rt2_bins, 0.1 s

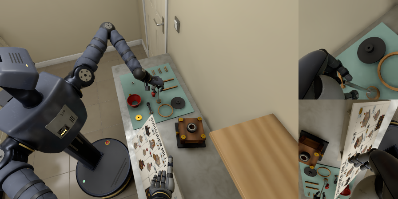R 623 8 374, -24 94 -24, 1 -25 -97, 96, tips 15 -12 123, 21 106 124, 4 106 125, -13 107 122, -28 104 102. L 373 490 132, 0 0 -100, -76 -65 0, 9, tips 15 -29 124, 16 -63 125, 6 -44 74, -10 -40 66, -22 -40 59. Base. Camera 660 -136 1019, -29 50 -82, 91 41 -7

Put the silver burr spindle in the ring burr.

0 128 128 128 128 128 128 0 128 128 128 128 128 128 128 128 128 128 128 128 128 128 128 128 128 128 128 128 128 244 128 127 128 128 129 128 128 128 128 128 128 128 128 128 128 128 128 128
